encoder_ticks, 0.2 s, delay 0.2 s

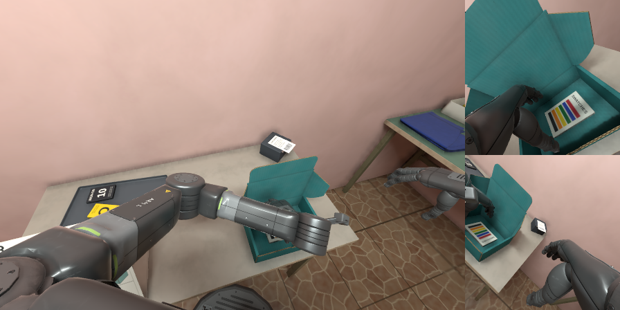R joints 19 80 -18 105 103 -53 -31, 428 -376 1051, 10 10 -99, 73 67 14, 88, tips 15 -5 124, 21 98 125, 4 99 125, -12 99 121, -28 99 105. L joints 55 -1 -91 98 23 -114 117, 352 -73 900, 0 0 -100, -89 -46 0, 93, tips 15 7 124, 21 -101 125, 4 -101 125, -13 -101 122, -28 -101 104. Torso joints 388. Base. Head 14 46. Camera 69 16 1482, 67 17 -72, 24 -97 0
2262,2963,1841,3241,3220,1445,1692,88,15,-5,124,21,98,125,4,99,125,-12,99,121,-28,99,105,2676,2036,1014,3167,2307,749,3379,93,15,7,124,21,-101,125,4,-101,125,-13,-101,122,-28,-101,104,388,0,0,2048,2207,2570

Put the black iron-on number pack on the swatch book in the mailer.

2261,2962,1841,3241,3219,1445,1692,89,16,-5,124,21,99,125,4,99,125,-12,100,121,-28,100,105,2789,2124,862,3445,2416,737,3513,96,15,12,123,21,-105,124,4,-106,125,-13,-107,122,-28,-105,102,389,0,0,2048,2206,2569
